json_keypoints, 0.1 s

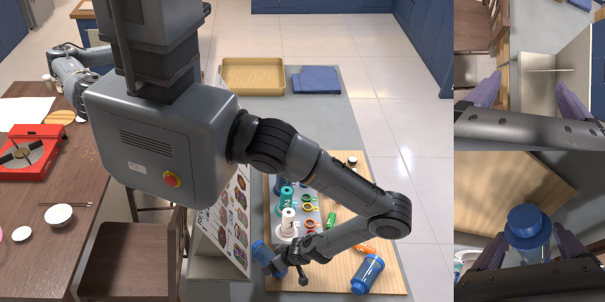R 186 -234 51, 20 45 -87, -91 41 -1, 82. L 609 327 389, 52 -22 -83, 19 -91 36, 94. Base. Camera -638 -470 1304, 68 34 -65, 43 -90 -2
{"right": {"points": [161.6, -287.4, 155.7, 232.7, -254.4, 51.6, 139.6, -213.1, 50.9]}, "left": {"points": [546.6, 353.0, 487.8, 620.3, 275.1, 409.3, 598.2, 379.2, 368.2]}, "base": [0.0, 0.0, 0.000]}

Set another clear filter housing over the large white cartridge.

{"right": {"points": [161.3, -286.8, 155.9, 224.1, -250.2, 51.7, 147.5, -216.2, 51.1]}, "left": {"points": [546.6, 352.9, 487.7, 620.2, 275.0, 409.2, 598.1, 379.0, 368.1]}, "base": [0.1, 0.0, 0.000]}
